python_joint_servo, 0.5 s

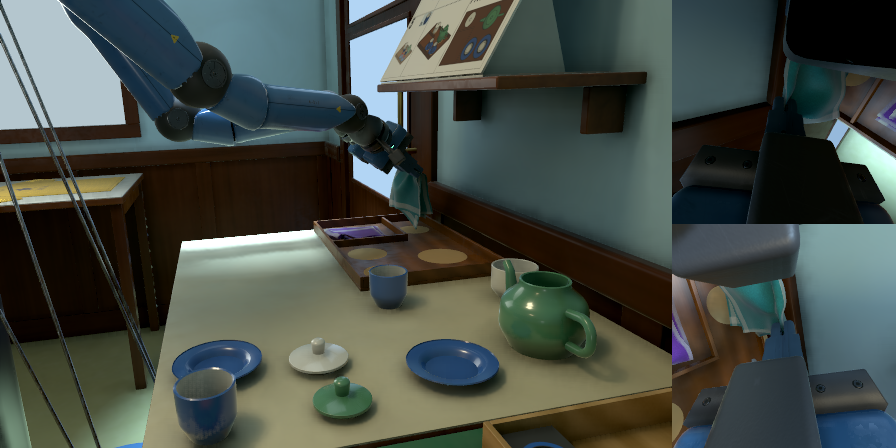R joints -30 42 42 -8 -29 -66, 749 149 917, 74 35 -58, 62 1 79, 3. L joints 3 23 75 3 -47 -94, 751 244 916, 78 1 -62, -62 0 -78, 3. Torso joints 701. Base. Camera 334 -937 1088, 20 95 -24, 98 -22 -3
right.servo_j([-0.518, 0.730, 0.725, -0.133, -0.508, -1.153])
right.gripper.move(0.003)
left.servo_j([0.054, 0.406, 1.308, 0.049, -0.816, -1.637])
left.gripper.move(0.003)
torso.move(0.701)
base.move(0.000, 0.000, 0.000)

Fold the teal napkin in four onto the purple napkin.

right.servo_j([-0.540, 0.680, 0.686, -0.203, -0.458, -1.062])
right.gripper.move(0.005)
left.servo_j([0.050, 0.334, 1.284, 0.049, -0.745, -1.637])
left.gripper.move(0.005)
